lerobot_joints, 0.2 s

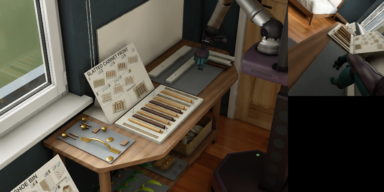R joints 26 69 -2 84 -136 -57 27, 479 -105 64, 1 3 -100, -1 100 3, 28, tips 15 26 124, 24 68 125, 7 69 125, -10 40 66, -21 39 60. Torso joints 796. Base. Camera -543 1997 1382, 48 -69 -55, -83 -56 -1
{"j1.pos": 26.2, "j2.pos": 68.7, "j3.pos": -2.0, "j4.pos": 84.0, "j5.pos": -135.6, "j6.pos": -57.0, "j7.pos": 27.0, "grip.pos": 29, "thumb_x.pos": 14.9, "thumb_y.pos": 25.5, "thumb_z.pos": 124.1, "index_x.pos": 23.9, "index_y.pos": 68.2, "index_z.pos": 125.5, "middle_x.pos": 6.7, "middle_y.pos": 68.5, "middle_z.pos": 125.4, "ring_x.pos": -9.7, "ring_y.pos": 40.0, "ring_z.pos": 66.1, "little_x.pos": -21.1, "little_y.pos": 38.8, "little_z.pos": 59.7, "t1.pos": 796.0, "forward.pos": 0.0, "left.pos": 0.0, "turn_left.pos": 0.0}

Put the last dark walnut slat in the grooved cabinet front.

{"j1.pos": 30.9, "j2.pos": 71.8, "j3.pos": -5.1, "j4.pos": 75.2, "j5.pos": -139.2, "j6.pos": -64.6, "j7.pos": 27.1, "grip.pos": 29, "thumb_x.pos": 15.0, "thumb_y.pos": 25.4, "thumb_z.pos": 124.1, "index_x.pos": 23.8, "index_y.pos": 67.8, "index_z.pos": 125.4, "middle_x.pos": 6.6, "middle_y.pos": 68.6, "middle_z.pos": 125.4, "ring_x.pos": -9.8, "ring_y.pos": 39.9, "ring_z.pos": 65.6, "little_x.pos": -20.9, "little_y.pos": 38.8, "little_z.pos": 59.7, "t1.pos": 796.0, "forward.pos": 0.1, "left.pos": 0.0, "turn_left.pos": 0.0}
